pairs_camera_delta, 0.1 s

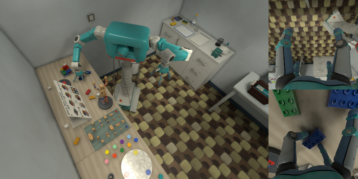R -635 -144 1588, -6 53 84, 70 63 -35, 40, tips 0 -26 123, 96 0 108, 0 27 123, -95 0 110. L 205 -105 1042, -7 54 84, -98 -21 5, 126, tips 0 73 123, 73 0 123, 0 -73 123, -73 0 123. Base. Camera 1321, 7 -54 -84

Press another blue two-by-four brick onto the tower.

R: position x=+0 y=+0 z=+3 rotation rx=-0.1 ry=-0.1 rz=+0.1 grip=-9 thumb thumb_x=+0 thumb_y=+5 thumb_z=+0 index index_x=-1 index_y=+0 index_z=+0 middle middle_x=+0 middle_y=-5 middle_z=+0 ring ring_x=-2 ring_y=+0 ring_z=-2 | L: position x=+0 y=+0 z=+0 rotation rx=+0.1 ry=+0.0 rz=+0.0 | base forward=+0 left=+0 turn_left=+0.0
